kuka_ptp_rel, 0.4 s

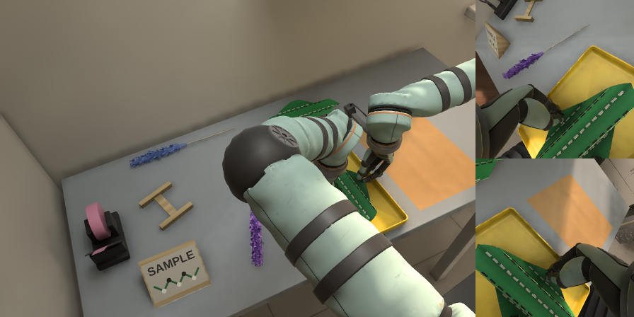R joints 80 38 -79 97 -132 101 -37, 464 -49 853, 7 54 -84, -14 -83 -54, 0, tips 13 36 104, 17 43 106, 4 44 105. L joints 106 32 -114 92 -95 66 -43, 474 33 851, -10 -54 -84, -12 -83 55, 0, tips 13 -36 104, 18 -43 106, 4 -44 104. Torso joints 240. Base. Camera 139 402 1569, 57 -27 -77, -51 -85 -8

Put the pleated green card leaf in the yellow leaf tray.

R: PTP_REL {A1 -1.45, A2 -0.60, A3 -1.24, A4 -1.45, A5 -0.64, A6 -1.27, A7 -0.25}
L: PTP_REL {A1 -1.69, A2 -1.08, A3 -1.25, A4 -1.40, A5 -1.17, A6 -0.81, A7 0.14}
